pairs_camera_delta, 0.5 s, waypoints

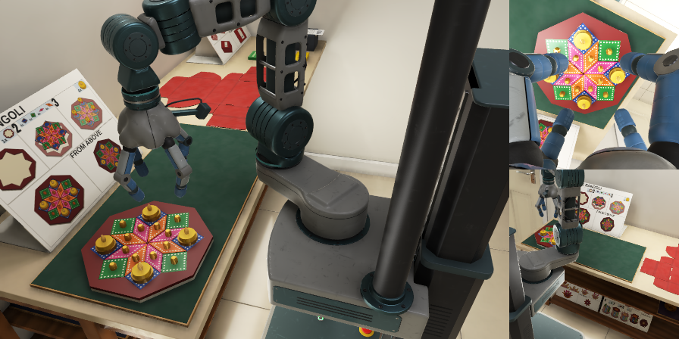R -179 17 744, 4 81 59, -61 48 -62, 85, tips 0 -52 157, 52 0 157, 0 52 157, -52 0 158. Base. Camera 665, -4 -81 -59

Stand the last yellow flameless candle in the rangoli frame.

done
